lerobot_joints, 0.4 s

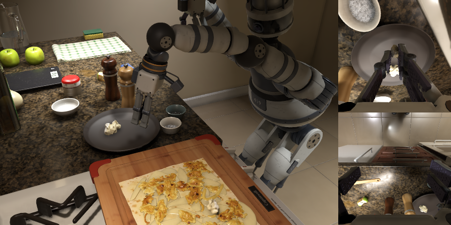R joints 170 19 87 75 -43 -114 66, 344 -78 176, 0 0 -100, 0 100 0, 120. L joints 155 -10 -18 30 25 -86 -40, 612 152 62, 24 -7 -97, 64 76 11, 13. Torso joints 343. Camera 832 853 529, -34 -78 -52, -92 40 -1
{"right_j1.pos": 169.7, "right_j2.pos": 18.6, "right_j3.pos": 86.8, "right_j4.pos": 75.1, "right_j5.pos": -42.8, "right_j6.pos": -113.9, "right_j7.pos": 65.7, "right_grip.pos": 100, "left_j1.pos": 155.5, "left_j2.pos": -10.1, "left_j3.pos": -18.3, "left_j4.pos": 29.6, "left_j5.pos": 24.5, "left_j6.pos": -86.2, "left_j7.pos": -40.4, "left_grip.pos": 11, "t1.pos": 343.4}

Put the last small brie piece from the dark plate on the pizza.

{"right_j1.pos": 169.7, "right_j2.pos": 18.6, "right_j3.pos": 86.8, "right_j4.pos": 75.1, "right_j5.pos": -42.8, "right_j6.pos": -113.9, "right_j7.pos": 65.7, "right_grip.pos": 100, "left_j1.pos": 161.1, "left_j2.pos": -6.7, "left_j3.pos": -24.7, "left_j4.pos": 30.9, "left_j5.pos": 28.3, "left_j6.pos": -84.6, "left_j7.pos": -43.5, "left_grip.pos": 10, "t1.pos": 343.2}
